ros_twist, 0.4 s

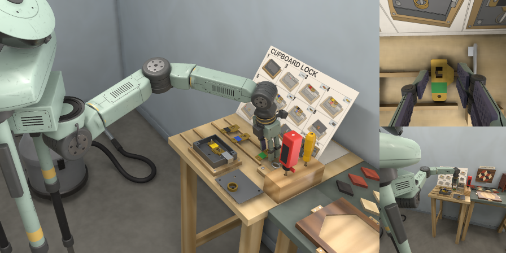R 883 60 28, 19 9 -98, 40 -92 0, 47. Base. Camera 464 -1026 932, 10 81 -58, 99 -12 0

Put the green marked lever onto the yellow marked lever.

twist: {linear: {x: 0.000, y: 0.000, z: 0.000}, angular: {x: 0.00, y: 0.00, z: 0.00}}
gripper: {position: 0.025}
cmd_vel: {linear: {x: 0.000, y: 0.000}, angular: {z: 0.000}}
